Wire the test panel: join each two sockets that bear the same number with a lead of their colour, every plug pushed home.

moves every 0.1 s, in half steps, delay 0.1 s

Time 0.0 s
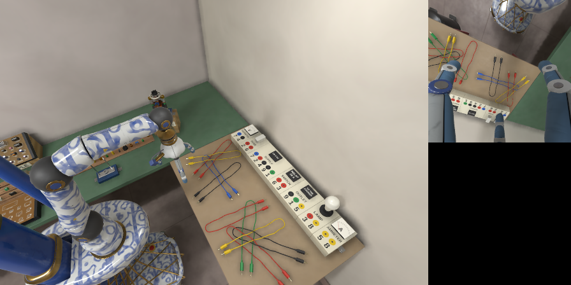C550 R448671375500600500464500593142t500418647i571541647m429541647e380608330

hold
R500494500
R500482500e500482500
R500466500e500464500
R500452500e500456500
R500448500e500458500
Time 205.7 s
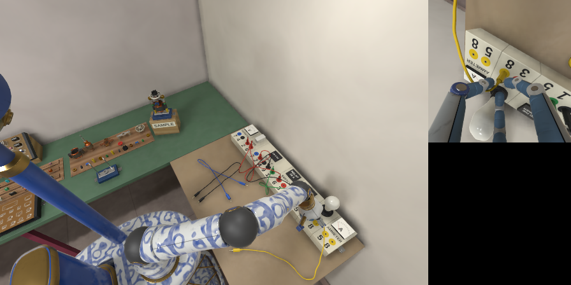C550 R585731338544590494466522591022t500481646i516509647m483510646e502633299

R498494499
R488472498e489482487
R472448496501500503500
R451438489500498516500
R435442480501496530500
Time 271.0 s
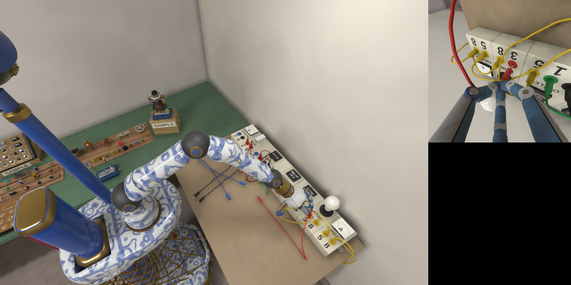C550 R579724345565573481502524597000t500495647i506505648m493506648e473629366

hold
hold
R500500500
R500502500499500497500
R497510496503500486500
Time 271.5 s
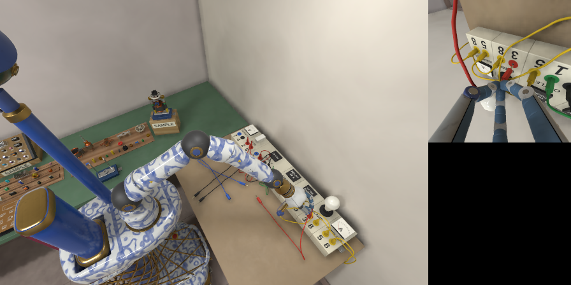C550 R579723345566573481502524597000t500494647i506505648m493506648e473629365

R492516493508498477500
R492512493508498482500
R497506496503500490500
R500504500
hold
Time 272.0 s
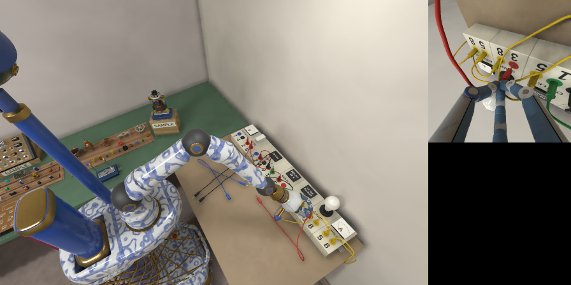C550 R578726344575564485504519598000t500494647i506505648m493506648e473631369

hold
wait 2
R498502499
hold
R501502498
R503502499
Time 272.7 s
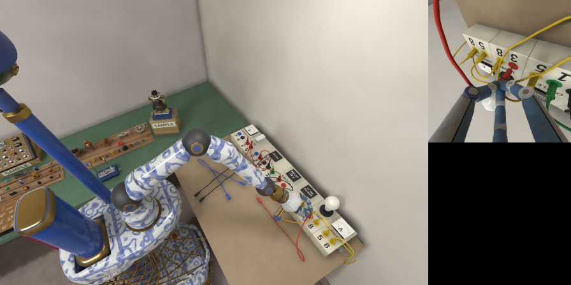C550 R578726344575564484504519598000t500494647i506505648m493506648e473632370

R503502499
R503502502
R508504502
R510506503
R506506501
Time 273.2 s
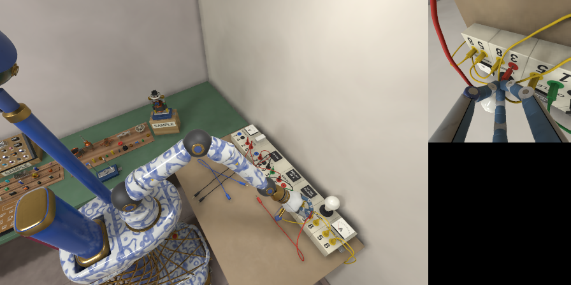C550 R579727344575564484504519598000t500494647i506505648m493506648e473633370

R502506501
R502506501500500504500
R503504502498500508500t500507497i491494495m507494496
R504504500498500512500t500508497i491494494m508494495
R504502500496500516500t500508496i490493493m509493494
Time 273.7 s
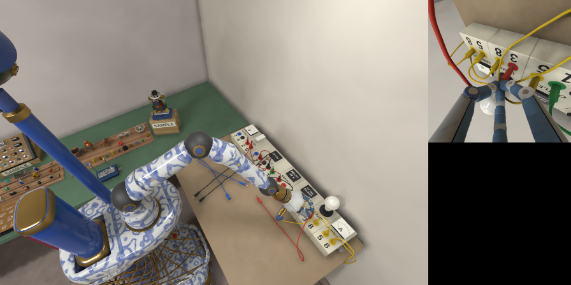C550 R580728344573566484504520598000t500494647i506504648m493506648e474634369

R503502499497500514500t500509496i489493493m510493494
R502502501497500510500t500509495
R502502501499500506500
hold
Rm511493494
